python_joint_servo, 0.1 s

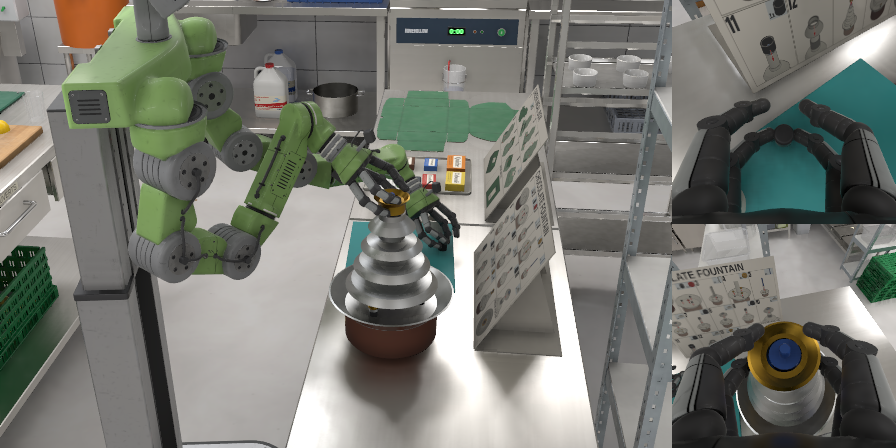R joints -47 -17 69 88 79 133 -101, 495 -28 350, 75 -29 -59, -37 -93 0, 40, tips 18 -28 147, 18 28 147, -18 34 147, -18 -34 147. L joints 30 24 24 36 74 -89 31, 662 323 43, 52 -53 -67, -71 -71 0, 29, tips 19 23 147, 18 -23 147, -18 -17 146, -18 17 145. Torso joints 736. Base. Camera 365 -1576 1149, 0 87 -48, 100 -2 -3
right.servo_j([-0.823, -0.288, 1.205, 1.536, 1.387, 2.329, -1.765])
right.gripper.move(0.040)
right.move_thumb(0.018, -0.028, 0.147)
right.move_index(0.018, 0.028, 0.147)
right.move_middle(-0.018, 0.034, 0.147)
right.move_ring(-0.018, -0.034, 0.147)
left.servo_j([0.519, 0.422, 0.411, 0.627, 1.293, -1.548, 0.549])
left.gripper.move(0.029)
left.move_thumb(0.019, 0.023, 0.147)
left.move_index(0.018, -0.023, 0.147)
left.move_middle(-0.018, -0.017, 0.146)
left.move_ring(-0.018, 0.017, 0.145)
torso.move(0.736)
base.move(0.000, 0.000, 0.000)

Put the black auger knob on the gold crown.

right.servo_j([-0.825, -0.289, 1.204, 1.535, 1.386, 2.331, -1.764])
right.move_index(0.018, 0.027, 0.147)
right.move_middle(-0.018, 0.020, 0.145)
right.move_ring(-0.018, -0.020, 0.145)
left.servo_j([0.519, 0.413, 0.427, 0.635, 1.295, -1.560, 0.564])
left.gripper.move(0.030)
left.move_middle(-0.018, 0.000, 0.139)
left.move_ring(-0.018, 0.001, 0.139)
